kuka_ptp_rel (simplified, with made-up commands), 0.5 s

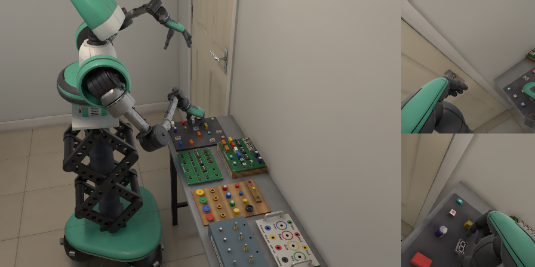R joints 36 15 -66 96 2 -79 66, 455 37 27, 1 1 -100, 100 1 1, 20, tips 15 22 124, 15 71 126, 6 44 74, -10 40 66, -22 39 60. L joints 83 68 -50 134 74 -97 59, 400 201 390, 0 0 -100, -100 0 0, 96, tips 15 12 123, 21 -106 124, 4 -106 125, -13 -107 122, -28 -104 102. Torso joints 300. Base. Camera 30 -1479 1119, 23 77 -59, 96 -27 2

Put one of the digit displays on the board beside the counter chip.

R: PTP_REL {A1 -0.63, A2 -0.08, A3 -0.50, A4 -1.39, A5 -1.16, A6 1.62, A7 0.53}
R: GRIP(16.8)
R: SET_thumb({thumb_x -0.1, thumb_y 2.4, thumb_z 0.0})
R: SET_index({index_x 0.1, index_y -2.4, index_z 0.0})
L: PTP_REL {A1 -0.03, A2 -0.03, A3 -0.04, A4 -0.10, A5 -0.04, A6 0.04, A7 -0.07}
